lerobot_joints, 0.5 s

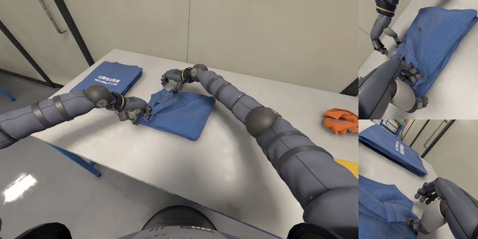R joints 65 6 -61 47 80 -37 -31, 727 57 844, 21 27 -94, 57 75 34, 46, tips 15 13 124, 21 75 126, 4 74 126, -12 75 121, -28 77 110. L joints 66 56 -78 111 67 -51 12, 515 164 842, 0 0 -100, -71 70 0, 40, tips 15 -19 124, 21 -74 125, 4 -74 125, -12 -75 122, -27 -77 110. Torso joints 637. Base. Head 0 52. Camera 125 0 1341, 61 0 -79, 0 -100 0
{"right_j1.pos": 64.7, "right_j2.pos": 6.0, "right_j3.pos": -61.2, "right_j4.pos": 46.6, "right_j5.pos": 80.4, "right_j6.pos": -37.1, "right_j7.pos": -31.4, "right_grip.pos": 48, "right_thumb_x.pos": 14.9, "right_thumb_y.pos": 13.5, "right_thumb_z.pos": 123.9, "right_index_x.pos": 21.1, "right_index_y.pos": 74.6, "right_index_z.pos": 125.6, "right_middle_x.pos": 3.9, "right_middle_y.pos": 74.4, "right_middle_z.pos": 125.6, "right_ring_x.pos": -12.3, "right_ring_y.pos": 75.4, "right_ring_z.pos": 121.5, "right_little_x.pos": -27.5, "right_little_y.pos": 77.2, "right_little_z.pos": 109.5, "left_j1.pos": 65.9, "left_j2.pos": 56.0, "left_j3.pos": -78.2, "left_j4.pos": 111.1, "left_j5.pos": 67.2, "left_j6.pos": -50.8, "left_j7.pos": 12.3, "left_grip.pos": 42, "left_thumb_x.pos": 14.6, "left_thumb_y.pos": -18.8, "left_thumb_z.pos": 124.3, "left_index_x.pos": 21.1, "left_index_y.pos": -74.1, "left_index_z.pos": 124.9, "left_middle_x.pos": 4.1, "left_middle_y.pos": -74.3, "left_middle_z.pos": 124.9, "left_ring_x.pos": -12.3, "left_ring_y.pos": -74.8, "left_ring_z.pos": 122.0, "left_little_x.pos": -27.3, "left_little_y.pos": -76.9, "left_little_z.pos": 109.6, "t1.pos": 637.1, "forward.pos": 0.0, "left.pos": 0.0, "turn_left.pos": 0.0, "pan.pos": 0.1, "tilt.pos": 52.1}

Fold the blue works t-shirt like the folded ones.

{"right_j1.pos": 63.6, "right_j2.pos": 3.3, "right_j3.pos": -58.7, "right_j4.pos": 43.5, "right_j5.pos": 82.5, "right_j6.pos": -33.3, "right_j7.pos": -36.7, "right_grip.pos": 46, "right_thumb_x.pos": 16.0, "right_thumb_y.pos": 15.9, "right_thumb_z.pos": 124.5, "right_index_x.pos": 21.1, "right_index_y.pos": 75.9, "right_index_z.pos": 125.6, "right_middle_x.pos": 3.9, "right_middle_y.pos": 75.3, "right_middle_z.pos": 125.6, "right_ring_x.pos": -12.3, "right_ring_y.pos": 76.0, "right_ring_z.pos": 121.4, "right_little_x.pos": -27.5, "right_little_y.pos": 77.9, "right_little_z.pos": 109.5, "left_j1.pos": 66.2, "left_j2.pos": 58.4, "left_j3.pos": -77.4, "left_j4.pos": 109.3, "left_j5.pos": 71.8, "left_j6.pos": -50.1, "left_j7.pos": 6.8, "left_grip.pos": 46, "left_thumb_x.pos": 14.7, "left_thumb_y.pos": -17.9, "left_thumb_z.pos": 124.3, "left_index_x.pos": 21.1, "left_index_y.pos": -76.1, "left_index_z.pos": 124.9, "left_middle_x.pos": 4.1, "left_middle_y.pos": -76.1, "left_middle_z.pos": 124.9, "left_ring_x.pos": -12.3, "left_ring_y.pos": -76.4, "left_ring_z.pos": 122.0, "left_little_x.pos": -27.3, "left_little_y.pos": -78.5, "left_little_z.pos": 109.7, "t1.pos": 637.1, "forward.pos": 0.0, "left.pos": 0.0, "turn_left.pos": 0.0, "pan.pos": 0.0, "tilt.pos": 52.1}
